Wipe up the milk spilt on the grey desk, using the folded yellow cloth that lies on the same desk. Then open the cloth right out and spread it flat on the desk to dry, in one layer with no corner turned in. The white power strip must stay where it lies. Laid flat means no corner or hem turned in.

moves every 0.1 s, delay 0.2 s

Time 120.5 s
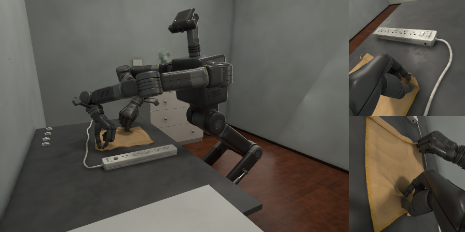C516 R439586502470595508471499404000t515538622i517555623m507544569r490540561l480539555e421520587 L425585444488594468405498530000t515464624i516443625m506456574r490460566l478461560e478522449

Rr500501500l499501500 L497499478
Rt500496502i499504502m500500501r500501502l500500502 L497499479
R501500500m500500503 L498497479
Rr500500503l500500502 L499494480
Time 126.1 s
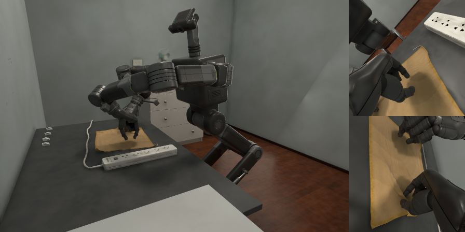C516 R439586502470595508471499404000t515536624i516558625m506544574r490540565l478539558e421520587 L452583462503600506405505469011t515472624i515435625m506456574r490460566l478461560e491514426

L508501480
L509499479
L509499479
L510499479
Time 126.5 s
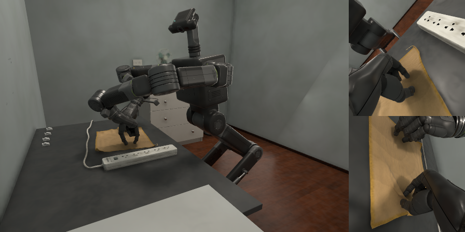C516 R439586502470595508471499404000t515536624i516558625m506544574r490540565l478539558e421520587 L454585456502600506405504469011t515472624i515435625m506456574r490460566l478461560e495514422

L509499480
L509499480
L509498480
L509495480
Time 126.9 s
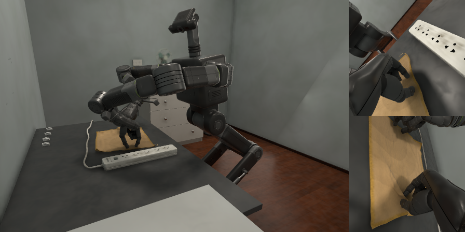C516 R439586502470595508471499404000t515536624i516558625m506544574r490540565l478539558e421520587 L457585448502600506405504469011t515472624i515435625m506456574r490460566l478461560e499514418

L506487484
L502477490
L500473495
L500476498
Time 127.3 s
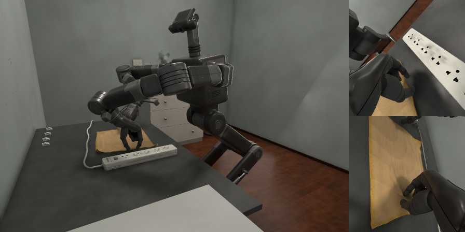C516 R439586502470595508471499404000t514536624i516558625m506544574r490540565l478539558e421520587 L459582440502600506405504469011t515472624i515435625m506456574r490460566l478461560e503511415

L500485499
hold
hold
L501499501
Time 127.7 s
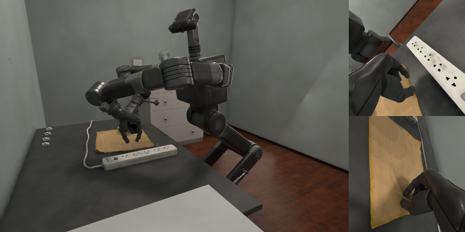C516 R439586502470595508471499404000t515536624i516558625m506544574r490540565l478539558e421520587 L459574439502600506405504469011t515472624i515435625m506456574r490460566l478461560e504508414

hold
L500499501500501500500t500497500i500502500
L495500502498504500500t500495500i501505500
L489501504495507500500e483496514
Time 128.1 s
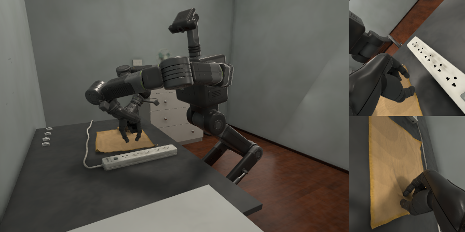C516 R439586502470595508471499404000t515536624i516558625m506544574r490540565l478539558e421520587 L459574439502600506405504469011t515472624i515435625m506456574r490460566l478461560e504508414

L482502506492511500500t500496500i501505500e474491523
L477502507489514500500t500499500i500501500e469488530
L475502507488515500500t501492498i501508498m500500499r500500499l501500499e468493533
L475502507488515499500t500499500i500501500m500499500r500501500l501500500
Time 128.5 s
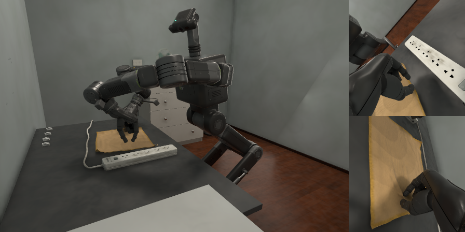C516 R439586502470595508471499404000t514536624i516558625m506544574r490540565l478539558e421520587 L452575441502600496401502483003t515466624i516441625m506457574r490460566l478461560e495505422

L475503507488516500500t500496499i500505499m500500499r500500499
L476504508488516500500t500489496i501511496m500500497r500500497l500500498
L476503507488516500500t499500500i500501500m500501500r500499500l500501500
L476503507488516500500t499504502i499494502r500500501l500500501
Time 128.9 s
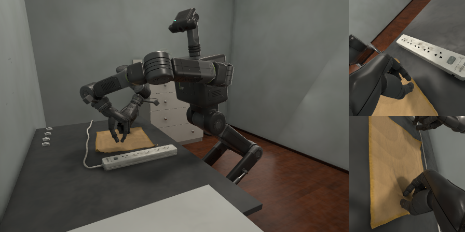C516 R439586502470595508471499404000t515536624i516558625m506544574r490540565l478539558e421520587 L443577443501598482400501501000t516462623i516446624m506456574r490460566l479461560e485505436

L476503507488516500500m500500502l500500501e483514530
L476504507489516500500t500502501e484519528
L479506506490514500500e487520525
L483508504491511500500e491520521
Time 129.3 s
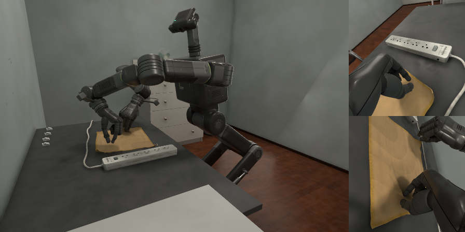C516 R439586502470595508471499404000t515536624i516558625m506544574r490540565l478539558e421520587 L433578445495594467403503523000t515464625i516443626m506457574r490460566l479461560e478510448

R501500500 L489513501494507500500e495522514
L495516498e498521507
R501501500 L498513494e500517502
L499507492e501512500
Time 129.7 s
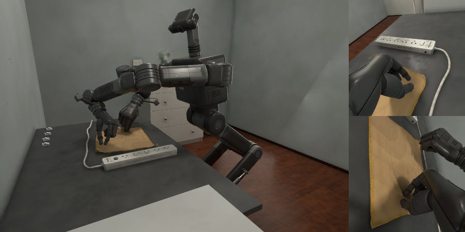C516 R439586502470595508471499404000t515536624i516558625m506544574r490540565l478539558e420520587 L427582446491590458407507535000t515464625i516442626m506456574r490460566l479461560e476518454

L499503491e501508500
L499500492e501506500
L498500492e501506500
L498499491e501506499
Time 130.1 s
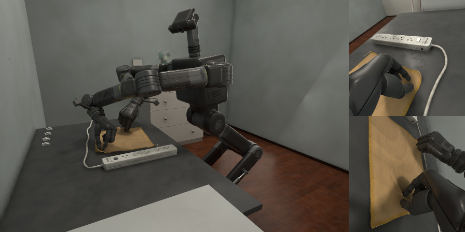C516 R439586502470595508471499404000t515536624i516558625m506544574r490540565l478539558e421520587 L425585443491590458407507535000t515464624i516442626m506456574r490460566l479461560e476521454

L498499491e501505500
L498499490e501505500
L499500491t501501500e500505501
L499500492e500505501
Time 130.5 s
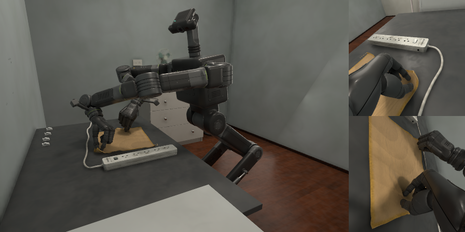C516 R439586502470595508471499404000t515536624i516558625m506544574r490540565l478539558e421520587 L424585440491590458407507535000t515464624i516442626m506456574r490460566l479461560e476523453

L498500491e501503503
L498500491e500503503
L498499491t501502501e500503503
L498500491e500504503
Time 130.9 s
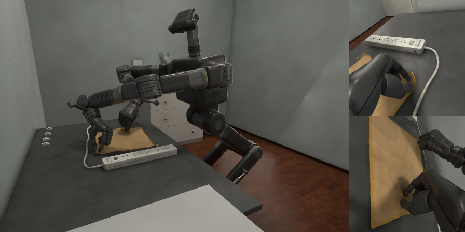C516 R439586502470595508471499404000t514536624i516558625m506544574r490540565l478539558e421520587 L423585437491590458407507535000t515463624i516442626m506456574r490460566l479461560e476525454

L498499491e500504503
L499498492e500504503
L500493493
L500485495
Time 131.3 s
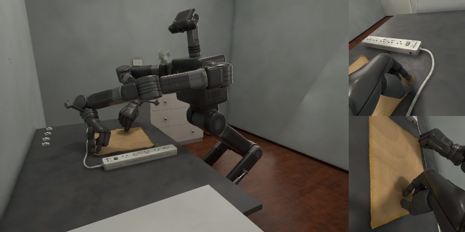C516 R439586502470595508471499404000t514536624i516558625m506544574r490540565l478539558e420520587 L422585433491590458407507535000t516465625i516442626m506456574r490460566l479461560e476526454

L501477497t499499500e500483494
L503473500e500476492
L503474501e500476494
L503481501e500483497
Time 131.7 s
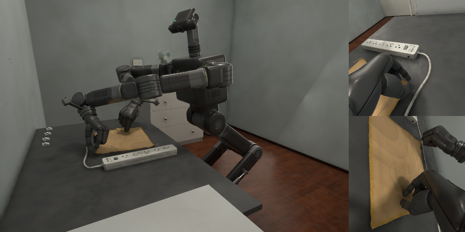C516 R439586502470595508471499404000t514536624i516558625m506544574r490540565l478539558e421520587 L421579432491590458407507535000t515465625i516442626m506456574r490460566l479461560e476520452

L502489501e500491500
L502495500
hold
hold
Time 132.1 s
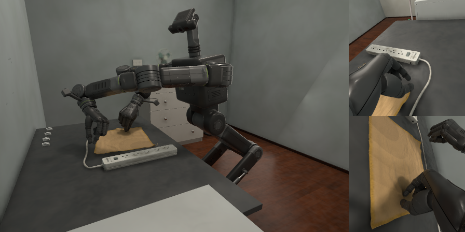C516 R439586502470595508471499404000t514536624i516558625m506544574r490540565l478539558e420520587 L422573432491590458407507535000t515464625i516442626m506456574r490460566l479461560e477515451

hold
Rt501498500 L507499503503497501500t500505500i499495500
Rt500494501i499505501l501500501 L514498508506494502500t500508500i499492500e506491486
Rt500490501i499509501r500500501 L521497512509491504500e511486476
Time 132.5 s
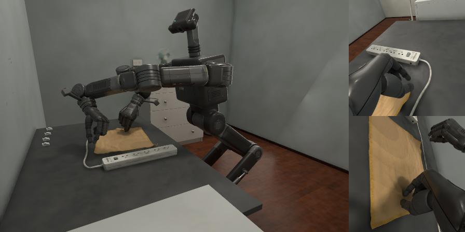C516 R439586502470595508471499404000t514536624i516558625m506544574r490540565l478539558e420520587 L422573432491590458407507535000t515464625i516442626m506456574r490460566l479461560e477515450

Rt501489501i499511501m500500501 L525497515511490505500e514481473
Rt501490500i499510500 L528497516512489505500e516479472
Rt501492500i499508500 L529496517513488504500e517481473
R501497501t501493500i499506500 L529497517513487504500e520489471
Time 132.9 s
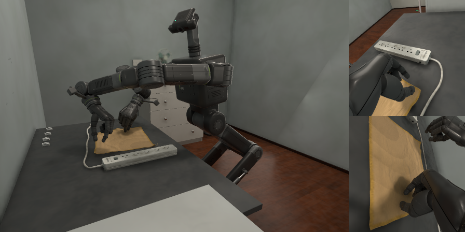C516 R439586502470595508471499404012t514528624i515567625m506544574r490540566l479539559e421520587 L432572439490595470403497522011t515472625i515435626m506456574r490460566l479461560e482507439

R501493501t502493500 L529497517513487504500e522489472
R501487501t502495500i500501500 L529497517513487505500e523488473
R501483502t500501500i500498500 L529496518513487505500e524490474
R500481507t499503501i500497500 L530498518513488504500
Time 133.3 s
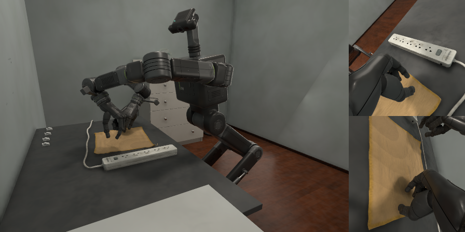C516 R439584502470595508471499404022t516521624i515572625m506544575r490540566l479539559e421518588 L441572445489598483401490506011t515472625i515435626m506456574r490460566l479461560e490502428

R497481513 L529498517513488504500
R495481518499500500500 L529498518513488505500
R495483520t500501500 L528498517513488505500
R496485518 L524498514511490503500
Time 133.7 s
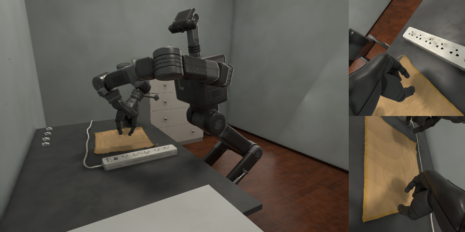C516 R439577506470595508471499404018t515523625i515570625m506544574r490540566l479539559e421514594 L453571452484599498402484487011t515472625i515435626m506456574r490460566l479461560e501501417

R497489513 L518498510508493502500
R499494507 L510498506504496501500
hold
hold
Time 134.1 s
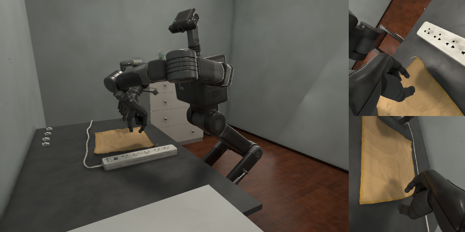C516 R437572512470595507471498404017t515524625i515570625m506544574r490540566l479539559e423511602 L461570457480598508405483473011t515472625i515435626m506456574r490460566l479461560e509503411

hold
R498494503499502500500t500494500i500505500 L504494495501497501500t500504500i500496500
R495488507498504499500t500489500i500511500 L508488489502493503500t500510500i500490500
R491481511497505499500t500484500i500515500 L512481481502488504500t500514500i500486500
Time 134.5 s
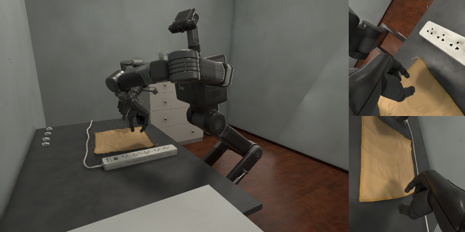C516 R437572513470595507471498404018t515524625i515570625m506544574r490540566l479539559e424511603 L461570457480598509405483472011t515472625i515435626m506456574r490460566l479461560e510503410

R489477513496506498500t500483500i500517500 L515477477503485504500t500517500i500483500
R487477515496507498500t500482500i500517500 L516476474503483505500t500518500i500483500
R486477516496507498500t500486500i500516499 L517478473503483505500t500518500i500483500
R485479517496507498500t500485498i500514498 L517481472503483505500t501517499i500486499e544497488
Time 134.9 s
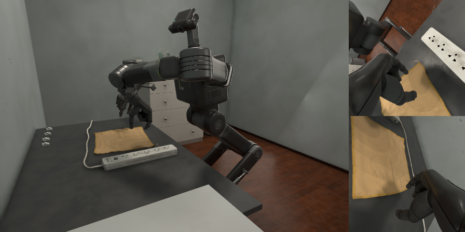C516 R433565517472596505464494407046t515505625i515589626m506544575r490540566l479539559e428508612 L466563450473596508413479456037t515489625i515417626m506456574r490460566l479461560e525501403

R484480518496508497500 L518483471503484505500t500515498i500487498e543497491
R482483520496508497500 L519486470503483505500t500509498i500491498
R481485520495507498500 L520488470503483504500t500504499
R480486521495507498500 L520490468503483504500
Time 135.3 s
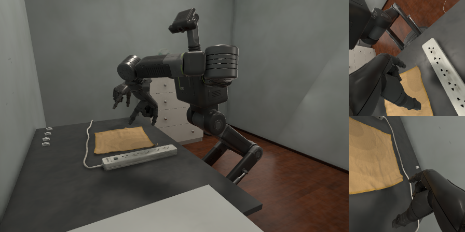C516 R427557524476597502454491412071t515489623i515606624m506544575r490540566l479539559e434507623 L472556438465593505427476436068t515510624i515397624m506456574r490460566l479461560e542500399

R481487521496507498500 L520490468503484505500
R480488521496508498500 L519490468503483505500
R480488521496508498500 L519490468503483505500
R481488521496507498500 L519490468503483504500
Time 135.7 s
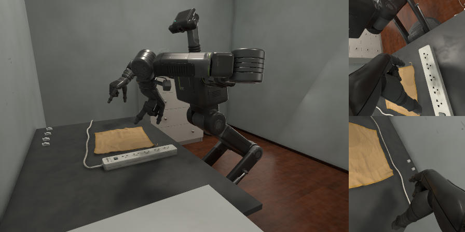C516 R418552533479598498444486418072t515488623i515606624m506544575r490540566l479539559e442508633 L480551423457590500448475418072t515512623i515395624m506456574r490460566l479461560e560504398

R481488521496507498500 L519490470502484504500
R484490518496506498500 L516492475502487504500
R488493513497504499500 L512494482501490503500
R494496507499502500500 L507497490501494502500
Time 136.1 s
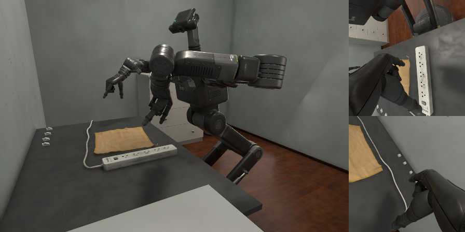C516 R411547541482598494436483425072t515488623i515606624m506544575r490540566l479539559e448510640 L486548411453588494468476408072t515512623i515395624m506456574r490460566l479461560e573507399

R498498503500501500500
L500499500
hold
hold
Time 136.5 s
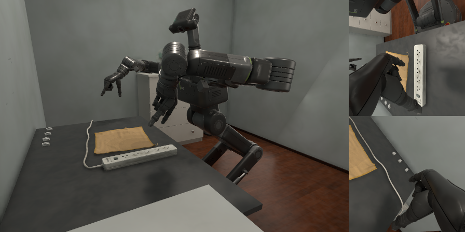C516 R410546542482598493435483426072t515488623i515606624m506544575r490540566l479539559e450510641 L488547408452587492474477406072t515512623i515395624m506456574r490460566l479461560e576508400

hold
hold
hold
hold
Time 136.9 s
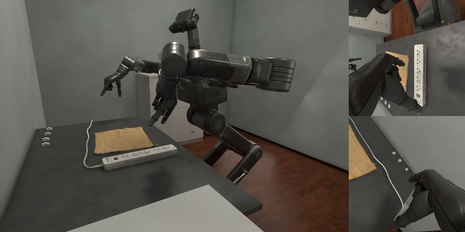C516 R410546542482598493435483426072t515488623i515606624m506544575r490540566l479539559e450510641 L488547408452587492473477406072t515512623i515395624m506456574r490460566l479461560e575508400

hold
hold
hold
hold
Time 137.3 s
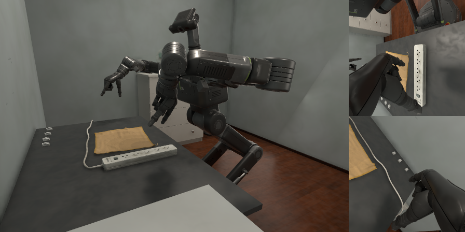C516 R410547542482598493435483426072t515488623i515606624m506544575r490540566l479539559e450510641 L488547408452587492473477406072t515512623i515395624m506456574r490460566l479461560e575508400

hold
hold
hold
hold
